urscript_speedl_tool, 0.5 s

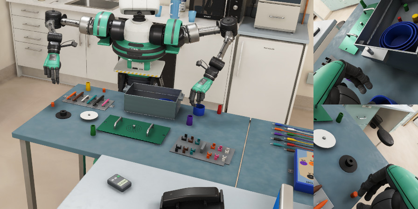R -468 777 1766, 0 100 0, 7 0 -100, 9, tips 15 35 125, 24 59 125, 6 59 125, -10 40 66, -22 39 59. L 250 829 1696, 1 100 0, 75 0 66, 21, tips 15 -29 124, 24 -65 126, 6 -65 125, -10 -40 66, -21 -39 59. Base. Camera 1750, 3 45 89, 100 -6 0

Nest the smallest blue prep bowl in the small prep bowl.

speedl(in_tool([0.000, 0.000, 0.000, 0.00, 0.00, 0.00]), a=5) # right
rq_move(230) # right
set_thumb([0.000, 0.000, 0.000]) # right
set_index([0.000, 0.000, 0.000]) # right
set_middle([0.000, 0.000, 0.000]) # right
set_ring([0.000, 0.000, 0.000]) # right
set_little([0.000, 0.000, 0.000]) # right
speedl(in_tool([0.001, -0.001, 0.046, 0.01, 0.01, 0.00]), a=5) # left
rq_move(244) # left
set_thumb([0.002, -0.017, 0.000]) # left
set_index([-0.001, 0.023, 0.000]) # left
set_middle([0.000, 0.019, 0.000]) # left
set_ring([0.000, 0.000, 0.000]) # left
set_little([0.000, 0.000, 0.000]) # left
set_base([0.000, 0.000, 0.000])
